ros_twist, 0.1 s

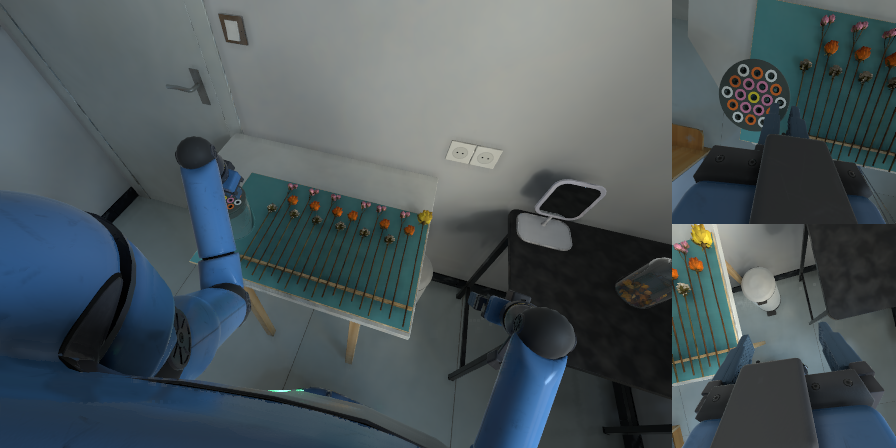R 459 -220 179, 53 0 -85, 0 -100 0, 94. L 513 505 211, 35 13 -93, 8 -99 -11, 15. Base. Head 22 54. Camera 98 27 833, 54 22 -81, 37 -93 0

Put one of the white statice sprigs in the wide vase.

right_twist: {linear: {x: 0.000, y: 0.000, z: 0.000}, angular: {x: 0.00, y: 0.00, z: 0.00}}
right_gripper: {position: 0.094}
left_twist: {linear: {x: 0.116, y: -0.132, z: -0.135}, angular: {x: 0.27, y: 0.62, z: 0.11}}
left_gripper: {position: 0.015}
cmd_vel: {linear: {x: 0.000, y: 0.000}, angular: {z: 0.00}}
head: {pan: 0.00, tilt: 0.00}
